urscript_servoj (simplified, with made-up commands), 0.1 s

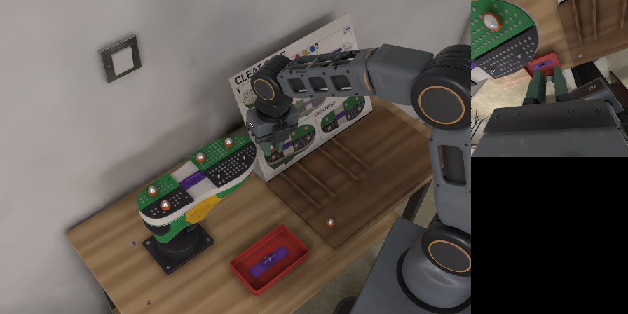R joints 6 14 108 0 58 -153, 474 -43 261, 0 0 -100, -55 -84 0, 18. Torso joints 516. Camera 141 633 1118, 34 -54 -77, -85 -52 -1
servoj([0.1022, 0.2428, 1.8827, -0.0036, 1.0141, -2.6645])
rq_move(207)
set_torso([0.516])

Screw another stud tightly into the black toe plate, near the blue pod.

servoj([0.0426, 0.3692, 1.7197, -0.0032, 1.0500, -2.8494])
rq_move(255)
